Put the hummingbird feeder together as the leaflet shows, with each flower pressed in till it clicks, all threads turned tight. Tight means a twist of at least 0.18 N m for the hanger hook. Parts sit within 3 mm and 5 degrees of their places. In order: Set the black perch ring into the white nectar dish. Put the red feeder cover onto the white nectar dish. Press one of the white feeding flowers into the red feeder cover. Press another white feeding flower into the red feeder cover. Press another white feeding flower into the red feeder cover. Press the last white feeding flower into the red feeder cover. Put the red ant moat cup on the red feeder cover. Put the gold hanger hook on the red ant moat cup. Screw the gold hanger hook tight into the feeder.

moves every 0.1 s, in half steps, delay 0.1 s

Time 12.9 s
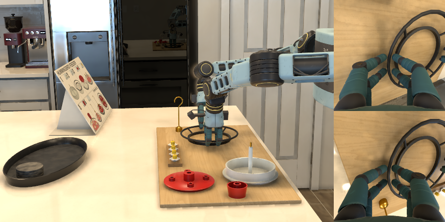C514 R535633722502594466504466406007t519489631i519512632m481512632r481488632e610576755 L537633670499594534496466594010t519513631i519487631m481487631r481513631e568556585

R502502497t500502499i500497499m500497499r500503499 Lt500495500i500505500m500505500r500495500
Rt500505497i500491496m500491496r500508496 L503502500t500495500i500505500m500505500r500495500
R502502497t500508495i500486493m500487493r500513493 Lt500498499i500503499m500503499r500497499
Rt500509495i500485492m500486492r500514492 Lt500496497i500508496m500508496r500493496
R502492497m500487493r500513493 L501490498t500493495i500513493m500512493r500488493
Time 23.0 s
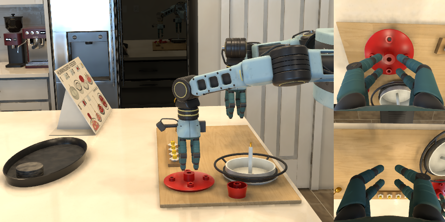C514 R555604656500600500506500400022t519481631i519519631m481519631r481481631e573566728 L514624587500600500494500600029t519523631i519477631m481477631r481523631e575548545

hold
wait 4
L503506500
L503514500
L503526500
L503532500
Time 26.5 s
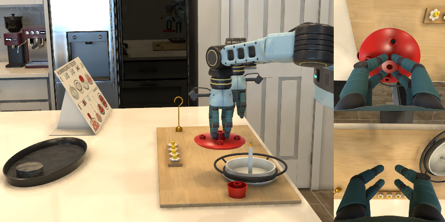C514 R555604656500600500506500400022t519481631i519519631m481519631r481481631e573566728 L539602592499600500494500600004t519511630i519490630m481491630r481510630e586535533

L613476534
L598500528
L566520521
L536530511
L514524505
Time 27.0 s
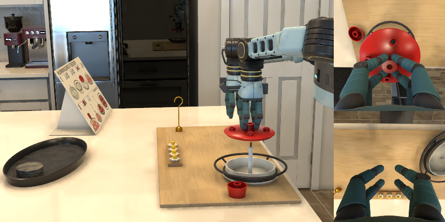C514 R555604656500600500506500400022t519481631i519519631m481519631r481481631e573566728 L559600598499600500495500600004t519511630i519490630m481491630r481510630e590531530

hold
hold
L503500500
hold
hold
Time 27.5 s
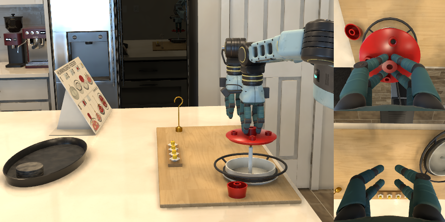C514 R555604656500600500506500400022t519481631i519519631m481519631r481481631e573566728 L560602599500600500495500600004t519511630i519490630m481491630r481510630e590533530

L502502501500498500500
L502504501500496500500
L502508501500492500500
L503510500500490500500e496496505
L503514500500488500500
L503514500500488500500
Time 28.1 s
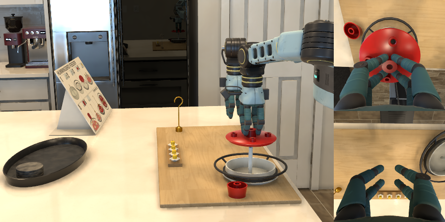C514 R555604656500600500506500400022t519481631i519519631m481519631r481481631e573566728 L560604599500600500491500600004t519511630i519490630m481491630r481510630e589533530

L502518501500488500500
L502522501500490500500
L502526501
L503530500
L503536500
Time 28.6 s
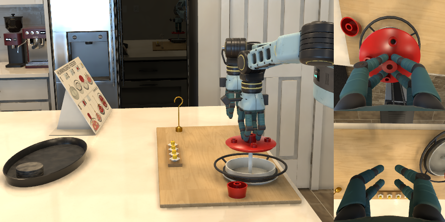C514 R555604656500600500506500400022t519481631i519519631m481519631r481481631e573566728 L560608599501600500483500599004t519511630i519490630m481491630r481510630e588534531

L503544500
L502552501
L502554501
L503550500499500502500
L503540500
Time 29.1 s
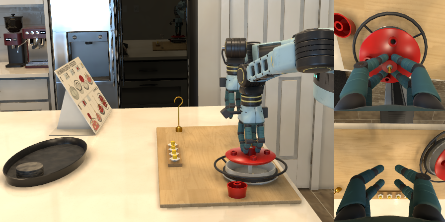C514 R555604656500600500506500400022t519481631i519519631m481519631r481481631e573565728 L560619599501600500483500599004t519511630i519491630m481491630r481510630e586538532

L504528501
L504520501
L502510501
hold
hold
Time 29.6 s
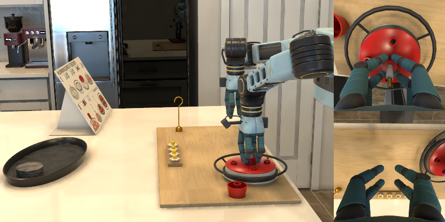C514 R555604656500600500506500400022t519481631i519519631m481519631r481481631e573565728 L560625599500600499483501599004t519511630i519491630m481491630r481510630e584541533

L503502500
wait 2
Lt500498499i500507497m500505498r500493497
L503500500t500505501i500496500m500496500r500503500
Lt500510501i500489501m500489501r500510501
Lt499510501i500488501m500488501r500511501
Lt499509501i500489501m500488502r500511501
Lt500503500i500495500m500495500r500505500
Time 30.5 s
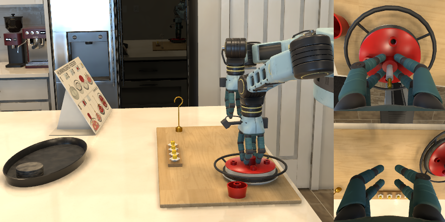C514 R555605656500600500506500400022t519481631i519519631m481519631r481481631e573566728 L560625599500600499483501599020t519519631i519483631m481483630r481517631e584541533

Li500499500m500499500r500501500
Lt500499500m500501500
hold
L502496501
L502492501
L502484501
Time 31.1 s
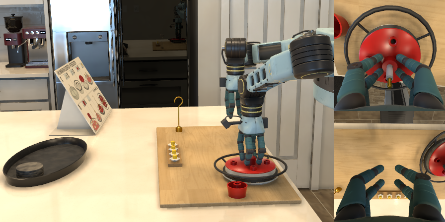C514 R555604656500600500506500400022t519481631i519519631m481519631r481481631e573565728 L560625599500600499483501599027t518522631i519479631m481479631r481521631e584541533

L503458500e510478497
L501428498e516466494
L499398502e521454495
L490386507500504500500i500501500m500501500r500499500
L461410524500512500500t500496499i500506498m500506498r500494498
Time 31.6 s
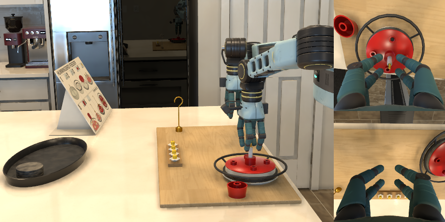C514 R555604656500600500506500400022t519481631i519519631m481519631r481481631e573566728 L560612599500600500483500599027t518521631i519479631m481479631r481521631e587536531

L428450539500522500500t501500500i500501500m500501500r500499500
L403498553500528497500t500496499i500506499m500506499r500495499
L392530558500532500500t500501501i500499501m500499501r500501501
L391548559500532500500t500497499i500505499m500505499r500496499
L392554558500532503500t500501501i500498501m500497501r500502501
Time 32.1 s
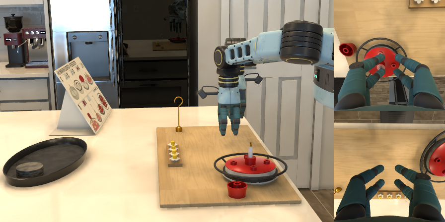C514 R555605656500600500506500400022t519481631i519519631m481519631r481481631e573566728 L542606608501600499501501600020t519519631i519483631m481483631r481518630e580534542

R504498501 L395556557500532503500
L395556557502532504500
L395556557502532504500i500498500
L398554553502530504500
L420544543502524504500
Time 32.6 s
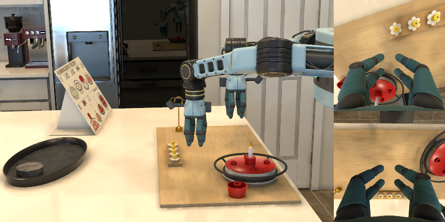C514 R555604656500600500506500400022t519481631i519519631m481519631r481481631e573566728 L518618621502600500525500597022t519520631i519481631m481481631r481519631e569545564

L445532529500518503500
L471516516
hold
L498502499
hold
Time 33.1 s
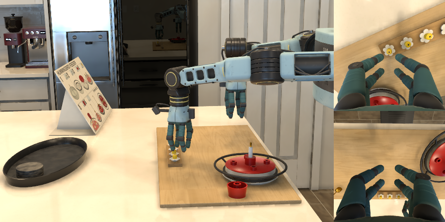C514 R555604656500600500506500400022t519481631i519519631m481519631r481481631e573566729 L508623626501600500535500594023t519520631i519481631m481481631r481519631e568554581

L502500497500500503500
hold
hold
hold
hold
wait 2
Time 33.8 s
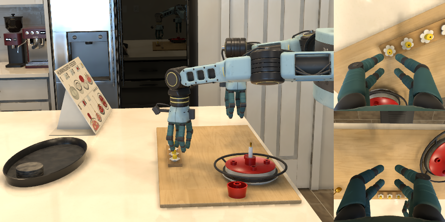C514 R555604656500600500506500400022t519481631i519519631m481519631r481481631e573566729 L508623626500600500535500594023t519520631i519481631m481481631r481519631e568554580

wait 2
L504506498
L504512498
L504524498
L504530498
L504530498
L503522500t500494500i500505500m500505500r500495500
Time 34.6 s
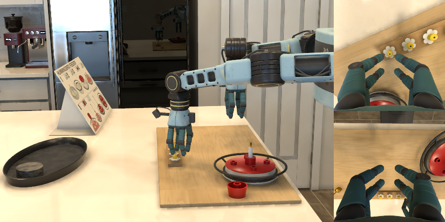C514 R555604656500600500506500400022t519481631i519519631m481519631r481481631e573566729 L508627626500600500535500594023t519520631i519481631m481481631r481519631e568556580

L503512500
L503506500t500494500m500506500r500495500
L504504498t500494500i500505500m500506500r500495500
Lt500494500i500505500m500505500r500495500
L504502498t500499499i500499500m500506500r500495500
